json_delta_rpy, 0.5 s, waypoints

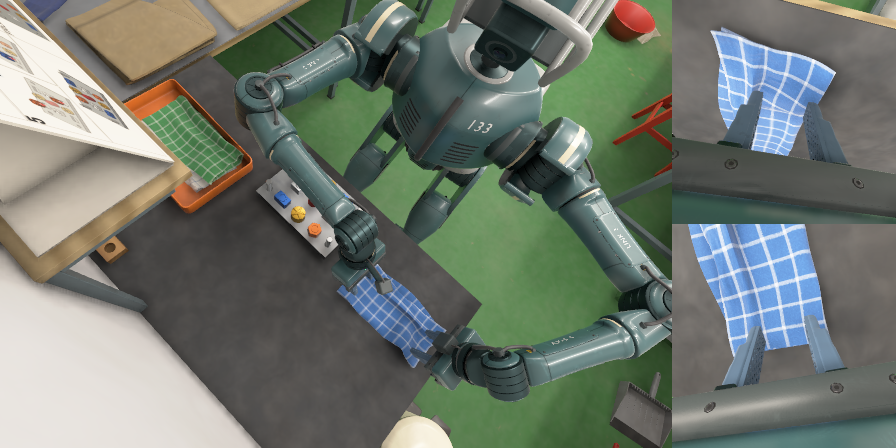R 436 72 49, 2 34 -94, 99 -13 -2, 41. L 459 258 54, -6 -34 -94, 99 -13 -1, 42. Base. Camera 668 26 800, -37 -10 -92, -60 78 16

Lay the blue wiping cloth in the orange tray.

{"right": {"position": {"x": 27.5, "y": -3.4, "z": 0.1}, "rotation": {"roll": 0.2, "pitch": 0.5, "yaw": 0.1}, "grip": 0.40}, "left": {"position": {"x": 26.8, "y": -10.1, "z": 0.0}, "rotation": {"roll": 0.4, "pitch": 0.7, "yaw": 0.3}, "grip": 0.41}, "base": {"forward": 0.0, "left": -0.3, "turn_left": 0.0}}
